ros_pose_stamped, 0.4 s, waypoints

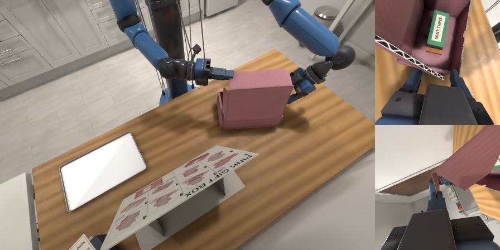R 475 -17 231, 63 78 -4, -18 10 -98, 2. L 581 185 87, -24 -49 -84, -91 41 2, 67. Base. Camera 811 -344 692, -45 19 -87, 49 87 -6
right_pose: {position: {x: 0.4749, y: -0.0168, z: 0.2306}, orientation: {x: -0.651, y: 0.309, z: -0.162, w: 0.674}}
right_gripper: {position: 0.0022}
left_pose: {position: {x: 0.5809, y: 0.1848, z: 0.0873}, orientation: {x: 0.523, y: -0.803, z: 0.145, w: 0.246}}
left_gripper: {position: 0.0670}
base: {forward: 0.0000, left: 0.0000, turn_left: 0.000}

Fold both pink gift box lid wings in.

right_pose: {position: {x: 0.4662, y: -0.0122, z: 0.2167}, orientation: {x: -0.655, y: 0.299, z: -0.177, w: 0.671}}
right_gripper: {position: 0.0000}
left_pose: {position: {x: 0.5811, y: 0.1827, z: 0.0778}, orientation: {x: 0.518, y: -0.807, z: 0.156, w: 0.236}}
left_gripper: {position: 0.0684}
base: {forward: 0.0000, left: 0.0001, turn_left: 0.001}
